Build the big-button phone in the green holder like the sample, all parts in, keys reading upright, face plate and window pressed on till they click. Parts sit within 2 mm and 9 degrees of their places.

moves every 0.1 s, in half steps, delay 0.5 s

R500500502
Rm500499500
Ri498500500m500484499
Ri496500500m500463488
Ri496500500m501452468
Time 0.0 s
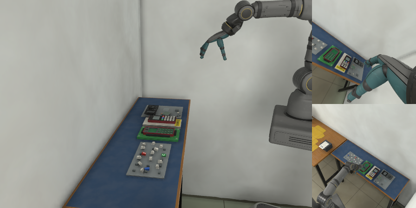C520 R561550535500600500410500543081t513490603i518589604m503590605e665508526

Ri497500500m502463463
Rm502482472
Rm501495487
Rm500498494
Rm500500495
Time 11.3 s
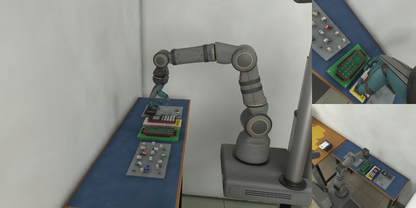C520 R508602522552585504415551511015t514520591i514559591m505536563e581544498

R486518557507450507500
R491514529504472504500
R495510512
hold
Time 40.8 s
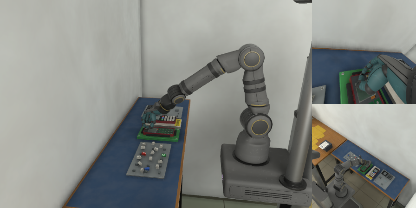C520 R489625518470593477440500580002t515527590i515547593m506537556e587543496

hold
R500500502
hold
Rt500503499i501495497
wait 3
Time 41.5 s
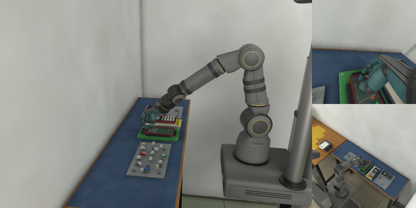C520 R489625518470593477440500580002t515527590i515547593m506537556e587543497

Rt500503499i501497498
Rm500500501
hold
hold
R500506502
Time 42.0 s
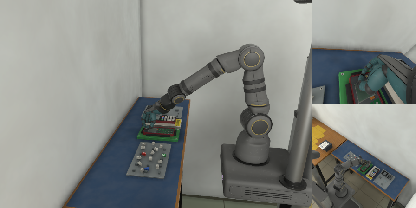C520 R489625518470593477440500580003t515527591i515547592m506537556e587543497

R500510502
R500514502
R500512502
hold
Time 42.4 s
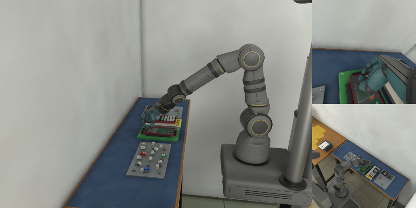C520 R489625518470593477440500580003t515527591i516546592m506537556e587543497

R502504502
R504502502
R506502505
R506500505
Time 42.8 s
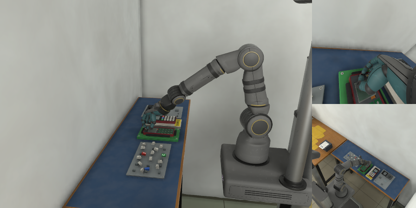C520 R489626518470593477441500580003t515527591i516546592m506537557e586543497

hold
hold
hold
hold
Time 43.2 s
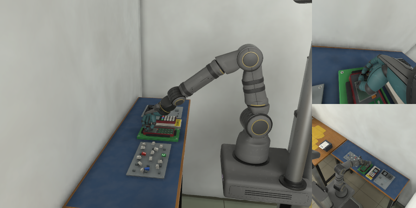C520 R489627518469593477440500580003t515527591i516546592m506537557e586543497

Rt500502499i500499499
Rt501500500i500499500
Rt500499500i500501500
Rt500498500i500502500
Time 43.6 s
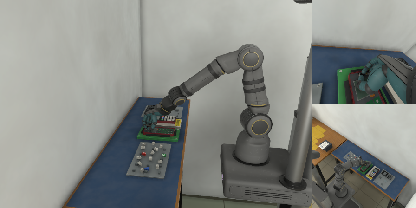C520 R490627519469593477441500580002t515527591i516546592m506537557e587543497

Rt500497500i500503500
Rt499498500i499506500m500499503
Rt499500500m500499504
Ri499503500m500500504
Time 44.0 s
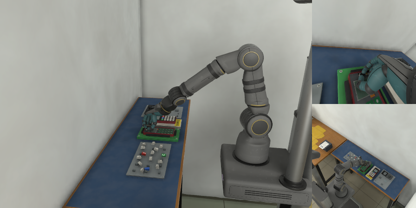C520 R490627519470593477441500580002t515527591i516547592m506537557e587543497

Rt500502500m500500503
hold
hold
R496488498498492496500t500497500i500503500
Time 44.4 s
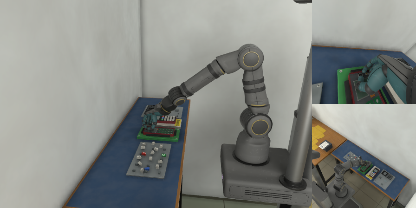C520 R490627519470593477441500580005t515525591i516549592m506537557e587543497

R492476495497484492500
R491468493493470485500
R489468491492458479500
R487470491490450477500
R481462484493432471500
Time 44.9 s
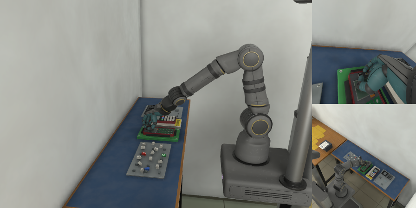C520 R490627519470593477441500580006t515526591i515552592m506536562e587543497

R478452478496412463500
R471448465502392458500
R467452452510380459500
R464466440519376468500
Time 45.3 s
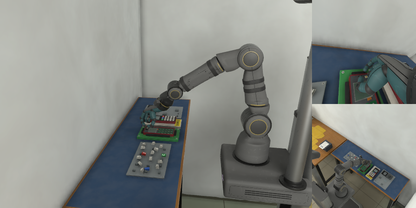C520 R489623518480594472431507572010t515523591i515555592m506536562e587543498

R463482432524376480500
R465494428525380494500
R469498431523384506500
R476504441517400514500
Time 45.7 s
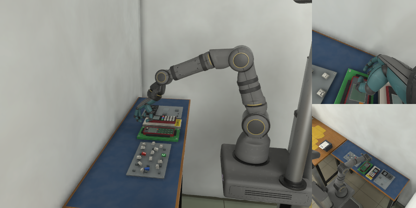C520 R487617515507594467412521542010t515523591i515555592m506536562e578545502

R484512456511420515500
R490514475505448511500
R495510489
hold
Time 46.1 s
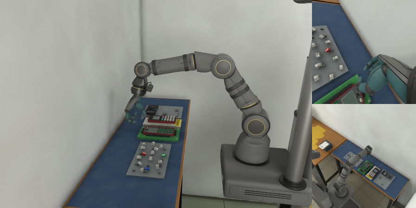C520 R482612504539592500412538472010t515523591i515555592m506536562e563553504

hold
hold
hold
hold
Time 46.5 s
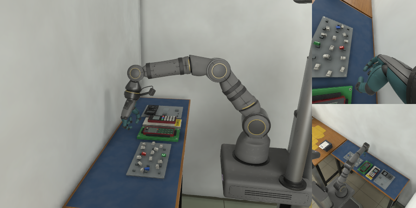C520 R478613497526593525433536434010t515523591i515555592m506536562e559556503

hold
R504486496498506502500
R511476489492516501500
R525474474483538504500
R534488463473558507500
R540518458465580513500
R540546462460594518500
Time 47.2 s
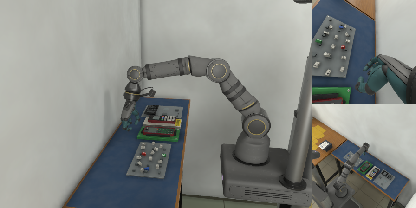C520 R477614496524593526436535432010t515523591i515555592m506536562e559556503

R535568471459598524500
R528576483465592527500
R521570492473576525500
R513558495482556520500
